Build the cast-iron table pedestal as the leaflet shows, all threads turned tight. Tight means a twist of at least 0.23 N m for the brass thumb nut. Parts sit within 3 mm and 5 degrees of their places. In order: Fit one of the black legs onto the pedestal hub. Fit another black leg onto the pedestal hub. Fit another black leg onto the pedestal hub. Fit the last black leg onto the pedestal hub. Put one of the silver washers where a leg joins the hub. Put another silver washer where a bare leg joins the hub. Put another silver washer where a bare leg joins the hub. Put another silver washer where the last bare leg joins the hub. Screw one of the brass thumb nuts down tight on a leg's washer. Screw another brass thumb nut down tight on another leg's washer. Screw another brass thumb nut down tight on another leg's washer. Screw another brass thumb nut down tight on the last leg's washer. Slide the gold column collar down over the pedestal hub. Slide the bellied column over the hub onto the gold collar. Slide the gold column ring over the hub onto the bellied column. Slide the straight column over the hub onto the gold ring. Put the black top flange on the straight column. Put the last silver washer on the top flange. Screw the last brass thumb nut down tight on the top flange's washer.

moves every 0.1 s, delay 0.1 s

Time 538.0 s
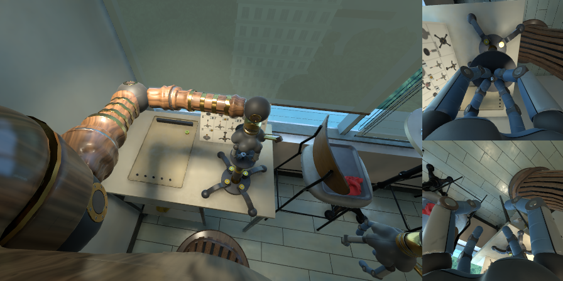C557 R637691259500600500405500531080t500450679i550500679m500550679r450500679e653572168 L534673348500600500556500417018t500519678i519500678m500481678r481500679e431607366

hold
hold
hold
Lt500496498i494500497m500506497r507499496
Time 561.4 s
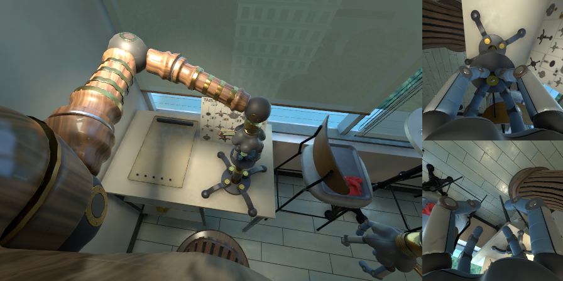C557 R637692259500600500405500531080t500450679i550500679m500550679r450500679e653572168 L534673348500600500441500581022t500520678i521498678m499478678r479500678e437572375

L498498498500547500500
L498498498500548500500e507487501
L498498498500548500500
L498498499500548500500e506486501
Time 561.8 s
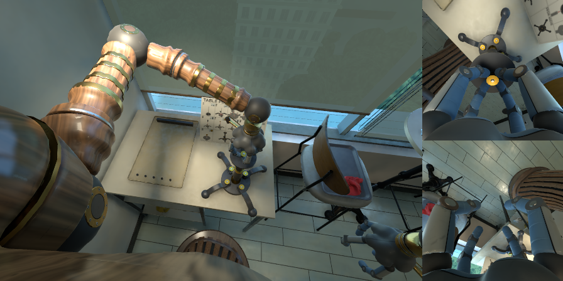C557 R637692259500600500405500531080t500450679i550500679m500550679r450500679e653572168 L534673348500600500510500600022t500521679i521499678m499479678r479500678e439567376

L498498499500548500500m501511494r513499493
L498498499500547500500e507489500
L498498499500547500500
L497498499500548500500
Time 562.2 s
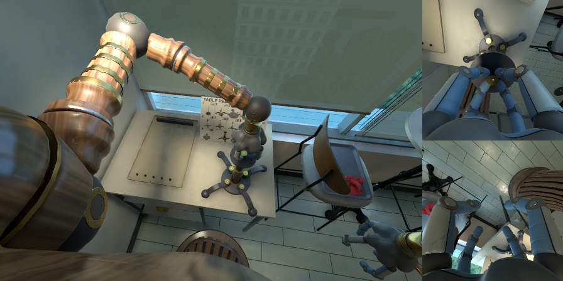C557 R637691259500600500405500531080t500450679i550500679m500550679r450500679e653571168 L534672348500600500574500568022t500521679i521499679m499479678r479500678e442561376

L497498499500548500500e505489500
L498498499500543500500
L498498499500525500500
L498498499500508500500
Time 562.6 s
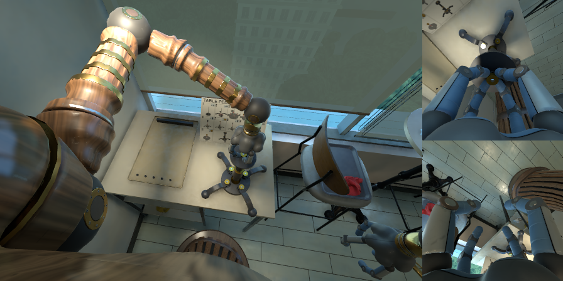C557 R637692259500600500405500531080t500450679i550500679m500550679r450500679e653573168 L534673348500600500600500503022t500521679i521499679m499479678r479500678e443558376

Li488499494m500508496r510499495
Li486499493m500509495r511499494
Lt500494497i492499496m500505498r507500497
L497498499t500498499i498500499m500502499r502500499
Lt500501500i501500500m500500499r499500500
Lt500501500i501500500m500499500r499500500
Lt500502500i501500500m500498500r498500500
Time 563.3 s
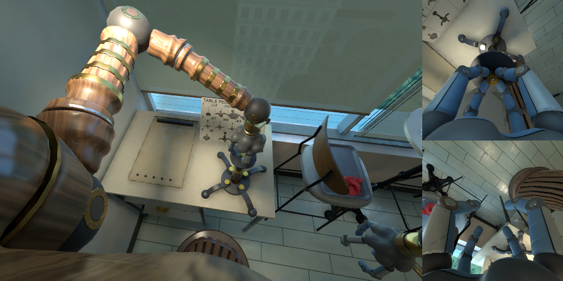C557 R637692259500600500405500531080t500450679i550500679m500550679r450500679e653573168 L534673348500600500600500496025t500523679i523499679m500478678r478500679e443558376

Lt500502499i502500499m500497500r498500499
Lt500502499i503500499r497500499
Li502500500m500499500r498500500
L499499499500495500500t500501500i502500500
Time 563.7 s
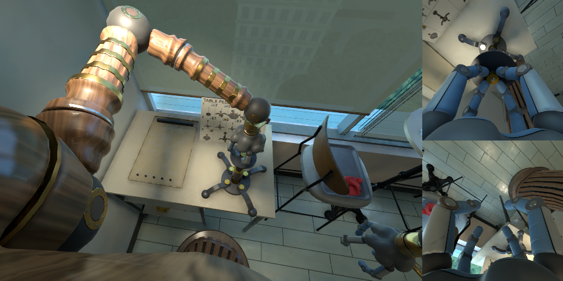C557 R637692259500600500405500531080t500450679i550500679m500550679r450500679e653573168 L534673348500600500600500496031t500525678i525499678m500475678r475500678e444558376

L499499499500478500500m500499500
L498500499500462500500t500501500i501501500r499500500e499508500
L498500499500455500500
L499499499501453499500m500499501e498510500
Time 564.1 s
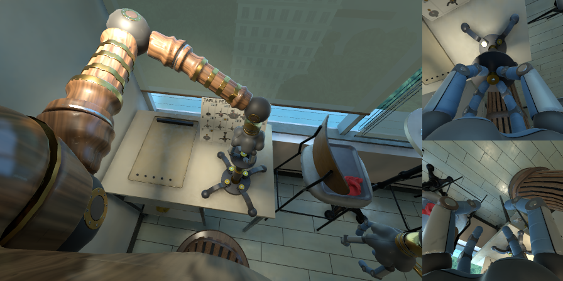C557 R637692259500600500405500531080t500450679i550500679m500550679r450500679e653572168 L533672348500600500593500536032t500526678i526499678m500474678r474500678e443559376

L499499499501453500500r499500501
L498500499500454500500e497511500
L499500499500454499500
L499499500500453500500e497509500
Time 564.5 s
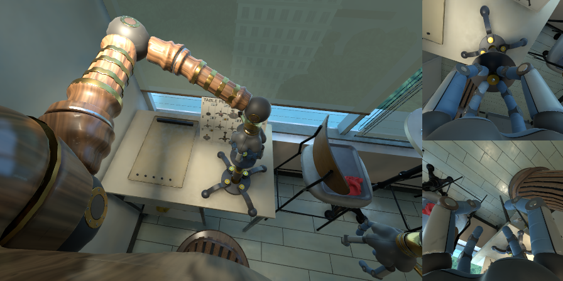C557 R637692259500600500405500531080t500450679i550500679m500550679r450500679e653572168 L534672348500600500547500588034t500527678i526500678m500473679r473500679e441563376

L498500499500453500500
L498500499500454500500
L498500499500454500500e498513499
L499499499500453500500
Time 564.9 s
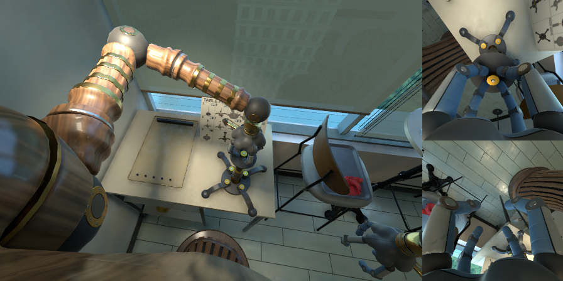C557 R637692259500600500405500531080t500450679i550500679m500550679r450500679e653572168 L534673348500600500477500597034t500527678i526500678m500473679r473500679e438569376

L499499499501453500500
L499499499500453500500e497512499
L498499499500452499500
L498500500500451500500
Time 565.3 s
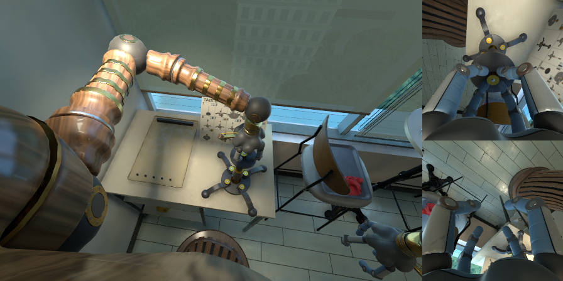C557 R637691259500600500405500531080t500450679i550500679m500550679r450500679e653572168 L534672348500600500418500558034t500527678i526500678m500473679r473500679e437574375

L498500499500451500500e498517497
L499499499500452500500
L499500499500452500500e498516497
L498500499500451500500
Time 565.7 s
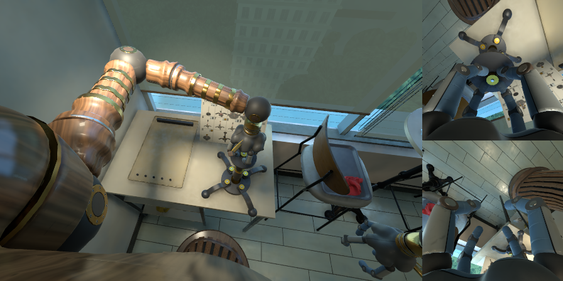C557 R637692259500600500405500531080t500450679i550500679m500550679r450500679e654572168 L534672348500600500401500487034t500527678i526500678m500473679r473500679e435582374

L499499499501451500500e498518496
L498500499501451500500
L498499499500451500500e498519495
L498500499500452499500
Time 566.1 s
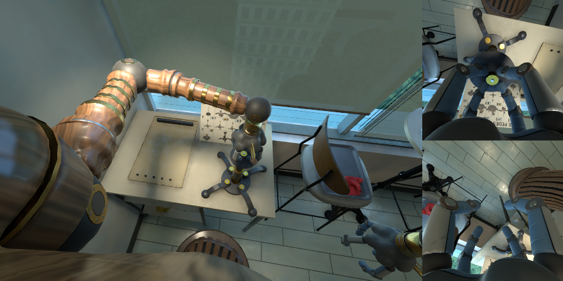C557 R637692259500600500405500531080t500450679i550500679m500550679r450500679e653572168 L534672348500600500437500422034t500527678i526500678m500473679r473500679e433590372

L499500499501452499500e499519494
L499499499500451500500
L499499500500451500500e501522492
L498500499500451500500
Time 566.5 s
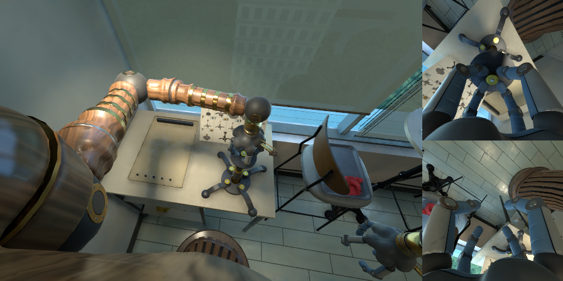C557 R637691259500600500405500531080t500450679i550500679m500550679r450500679e654572168 L534672348500600500507500400034t500527678i526500678m500473679r473500679e432599369

L498500499501451500500e500522491
L498500499501456500500
L499499499500475500500
L499499499500492500500
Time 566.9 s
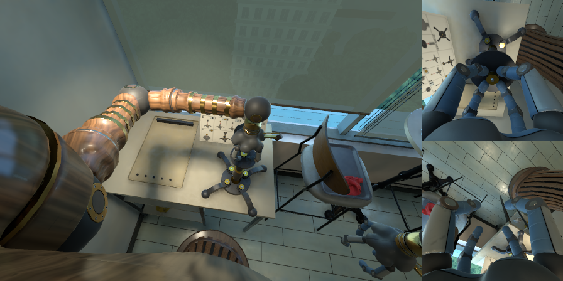C557 R637692259500600500405500531080t500450679i550500679m500550679r450500679e653572168 L534672348500600500568500427034t500527678i526500678m500473679r473500679e431609365

hold
hold
Lt500498501i498500501m500504500r504500500
L499500498501504499500t500496501i496500501m500505500r506500500
L499500498501521499500t500495500i495500500m500506500r506500500e501487506
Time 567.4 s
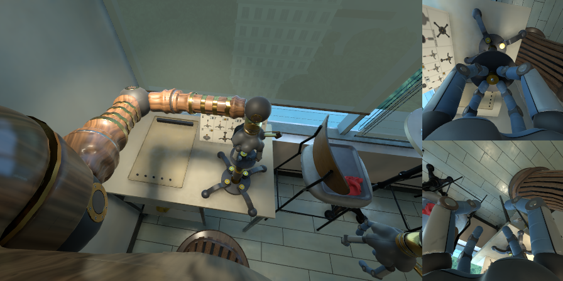C557 R637692259500600500405500531080t500450679i550500679m500550679r450500679e653572168 L534672348500600500570500428033t500526679i526500679m500474679r474500679e431610364

L498499499500540500500t500494499i494500499m500506499r506500499
L498499500500548500500t500494499i498500499m501501499r502500499e503475511
L499500500500549500500t500497498i494500497m501506497r506500497
L499499500500548500500t500494496i489501494m501511494r511500494e503476509
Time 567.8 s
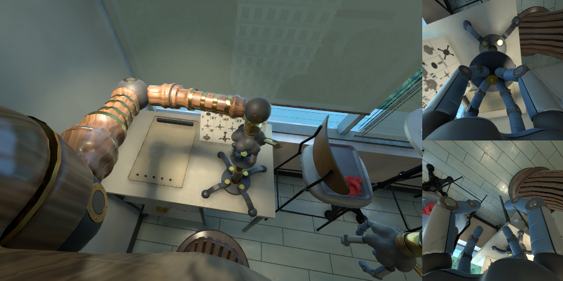C557 R637691259500600500405500531080t500450679i550500679m500550679r450500679e654572168 L534672348500600501526501404025t500521680i523500680m499477680r478500680e431602368

L498499500500548500500t500491495i485501492m502516492r515500492
L499499499500549500500
L499498499500549501500i486500493r514499493e506479507
L499498499500549501500m501514493
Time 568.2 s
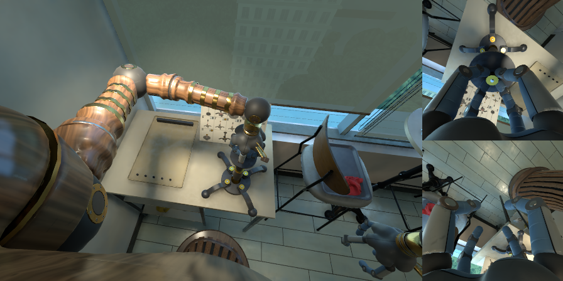C557 R637691259500600500405500531080t500450679i550500679m500550679r450500679e654572168 L534673348500600501454501411023t500521679i522500679m499478679r479500679e432593371

L499498499499549500500e505480505
L499498499499549500500
L499498498500549500500e507482504
L499498498500549500500
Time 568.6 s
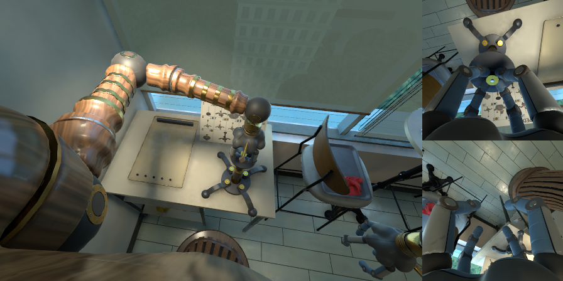C557 R637692259500600500405500531080t500450679i550500679m500550679r450500679e653572168 L534673348500600500406500467023t500521679i522500679m499479679r479500679e434584373

L499498498500549500500e505481504
L498498498500549500500
L498498498500549500500e507485502
L498498498500548500500
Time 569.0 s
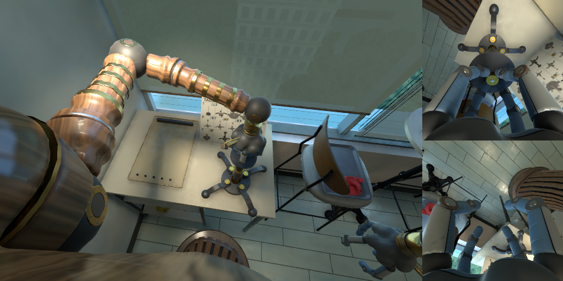C557 R637691259500600500405500531080t500450679i550500679m500550679r450500679e653572168 L534673348500600501408500540023t500521679i522500679m499479679r479500679e436576375

L498498498500547500500e505484502
L498498498500547500500
L498498498500547500500
L498498498500547500500e507486501
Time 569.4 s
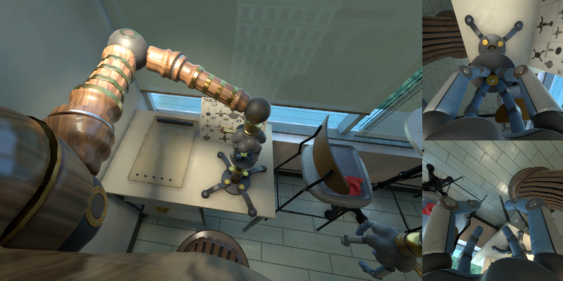C557 R637692259500600500405500531080t500450679i550500679m500550679r450500679e653572168 L534673348500600501459500591023t500521679i522500679m499479679r479500679e438570375

L498498498500547501500
L498498498500546501500
L498498499500546500500e506490500
L497498499500547500500
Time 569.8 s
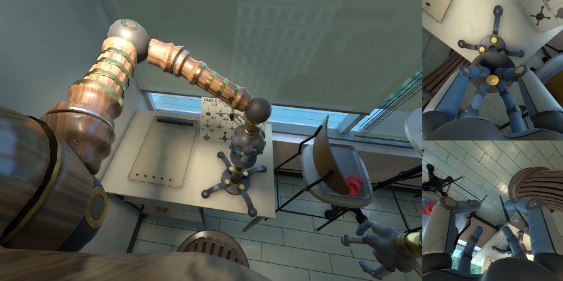C557 R637691259500600500405500531080t500450679i550500679m500550679r450500679e653572168 L534673348500600501529499596023t500521679i522500679m499479679r479500679e441565376

Re502501503 L497498499500547500500e506488500
L498498499500546500500t500491495i487498494
L498498499500546500500
L498498499500547500500e505489500
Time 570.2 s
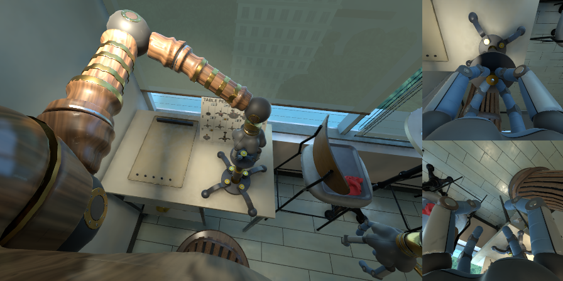C557 R637691259500600500405500531080t500450679i550500679m500550679r450500679e653572168 L534672348500600501584500554023t500521679i522500679m499479679r480500679e442559376

L497498499500544500500
L498498499500527500500
hold
hold
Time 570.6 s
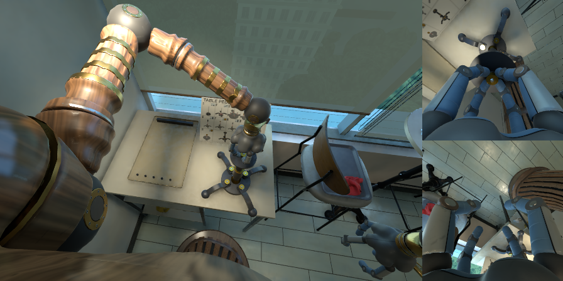C557 R637692259500600500405500531080t500450679i550500679m500550679r450500679e653572168 L534673348500600500600500497023t500521679i522500679m499479679r480500679e444557376

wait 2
Li486499493m500513494r513500493
L497497500t500492496i488499494m499511495r511500495
Lt500493497i490499495m499509496r509500496
Lt500493496i489498495m500510495r510499495
Lt500491495i488498494m500511494r512499494
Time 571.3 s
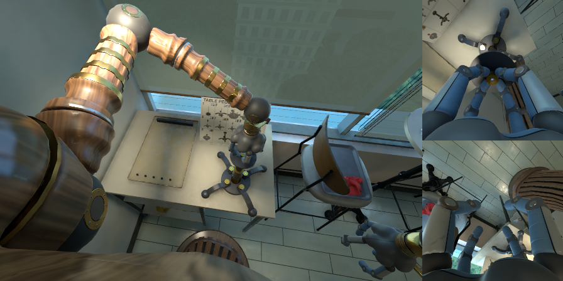C557 R637692259500600500405500531080t500450679i550500679m500550679r450500679e653572168 L534673348500600500600500497023t500522679i522500679m499479679r479500679e443557376

Lt500490495i487498493m500512494r513499493
Lt500492496i490499495m500510495r510500495
Lt500498499i497500499m500503499r504500499
Lt500501500i501500500m500499500r499500500
Lt500501500i501500500m500498500r499500500
L498498499t500501500i502500500m500498500r498500500
Lt500502500i503500500m500497500r498500500
Lt500503499i503500500m500497500r497500499
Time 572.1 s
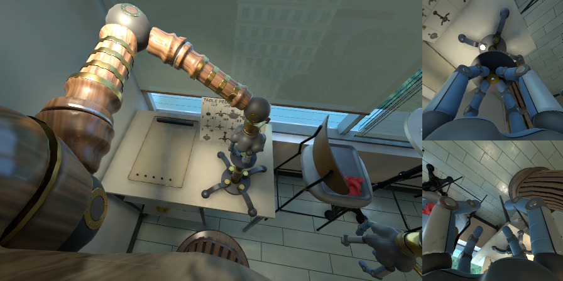C557 R637692259500600500405500531080t500450679i550500679m500550679r450500679e653572169 L534672348500600500600500497027t500524680i524500680m499477679r477501680e444556376

hold
Lt500501500m500498500r497499500
Lm501499500r499499500
L498499499500497500500t500499500
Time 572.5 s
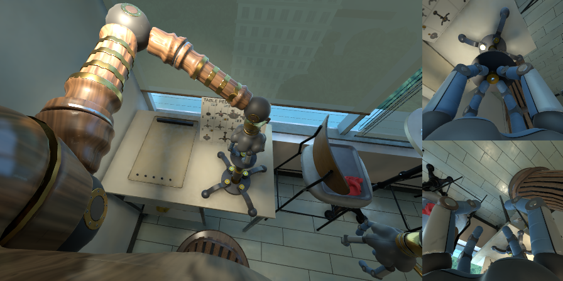C557 R637692259500600500405500531080t500450679i550500679m500550679r450500679e654572169 L534672348500600500600500497033t500527679i527500680m499474679r474501679e444556376

L498499499500480500500e501503500
L498500499500462500500
L498500499500454500500i499500500e499511500
L498500500500452500500
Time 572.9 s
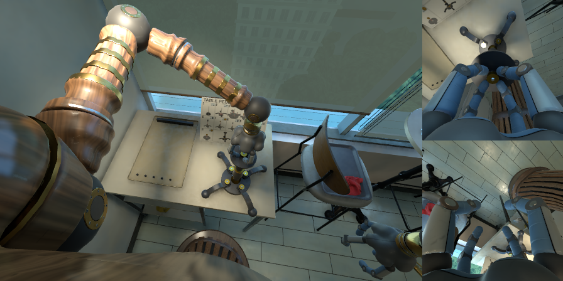C557 R637691259500600500405500531080t500450679i550500679m500550679r450500679e653572169 L534672348500600500596500527033t500526679i527500680m500474679r474500679e443558376

L499499499500452499500i499500499e497511500
L499499499501453500500i500500499
L499500499500453500500e499509500
L499500499500452499500
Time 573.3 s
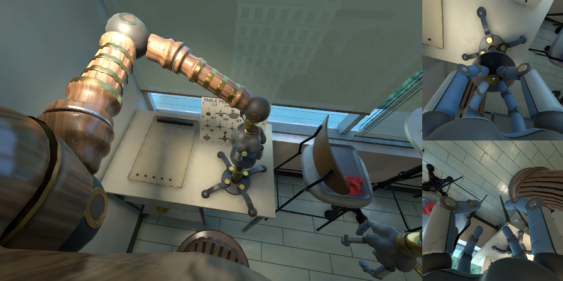C557 R637691259500600500405500531080t500450679i550500679m500550679r450500679e654572168 L534672348500600501554500584033t500526679i526500679m500474679r474500679e441562376

L498499499500452500500
L498499499500453500500e498514499
L498500499500453500500
L499500499500453500500e499513499
